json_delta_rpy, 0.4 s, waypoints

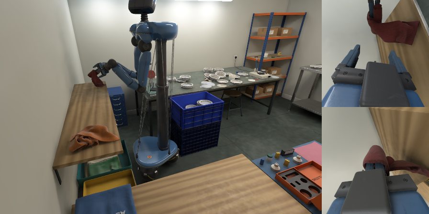R 546 -100 1235, 85 41 -33, -43 17 -89, 8. L 495 56 1284, 61 -67 -41, -28 30 -91, 87. Base. Camera 363 1708 1676, -24 -87 -44, -96 27 -2

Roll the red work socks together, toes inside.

{"right": {"position": {"x": 2.1, "y": 3.4, "z": -0.9}, "rotation": {"roll": 14.3, "pitch": 5.4, "yaw": -1.2}, "grip": 0.01}, "left": {"position": {"x": -0.1, "y": -0.2, "z": 0.0}}, "base": {"forward": 0.0, "left": -0.1, "turn_left": 0.0}}
